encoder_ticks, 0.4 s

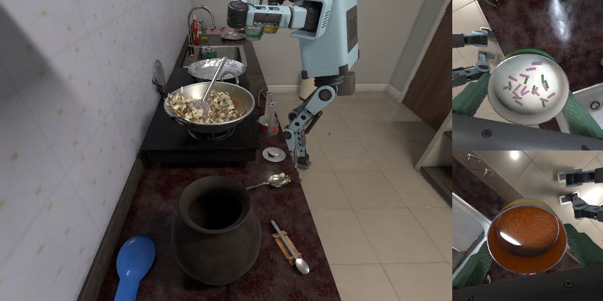R joints 109 32 -78 119 -84 100 -2, 381 -105 1071, 0 1 -100, -100 1 0, 93. L joints 110 44 -75 127 -79 102 -7, 361 168 1089, 0 1 -100, 100 -1 0, 93. Torso joints 470. Base. Camera -381 1574 1453, 44 -65 -62, -83 -55 -1
3284,2413,1163,3402,1098,3189,2026,93,3302,2552,1192,3489,1150,3211,1969,93,470,0,0,2048

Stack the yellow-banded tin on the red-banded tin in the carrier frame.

3285,2411,1163,3403,1099,3190,2029,88,3303,2554,1193,3492,1152,3211,1970,87,470,-21,34,2075
